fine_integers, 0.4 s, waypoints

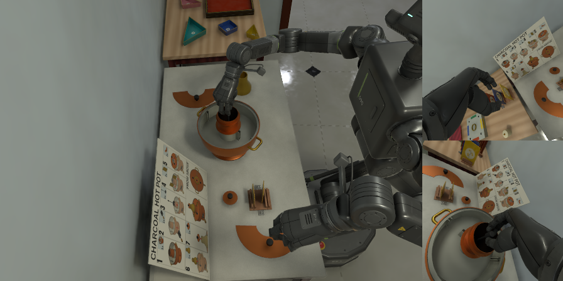R 517 -153 963, 3 2 -100, 53 84 4, 12, tips 15 31 125, 25 58 126, 6 58 126, -10 43 56, -22 42 51. L 399 422 1201, 0 -1 -100, -100 0 0, 36, tips 15 -21 124, 24 -72 126, 6 -73 125, -10 -40 65, -21 -39 59. Base. Camera 547 658 1932, 3 -57 -82, -100 3 -6
51681,-15317,96259,8677,29954,496,1199,1497,3123,12473,2464,5845,12591,571,5799,12602,-1034,4316,5592,-2215,4227,5068,39863,42232,120130,22182,-22190,76,3613,1528,-2115,12446,2357,-7193,12564,650,-7261,12514,-969,-3973,6550,-2130,-3908,5940,0,0,0

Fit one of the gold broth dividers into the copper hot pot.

51712,-15339,97081,8679,29954,498,2867,1492,2511,12455,2413,6802,12489,571,6799,12502,-1028,4064,6353,-2140,3928,5556,39860,42237,120133,22193,-22200,77,3594,1531,-2148,12435,2368,-7147,12554,646,-7268,12510,-975,-3980,6489,-2106,-3906,5937,-3,2,1
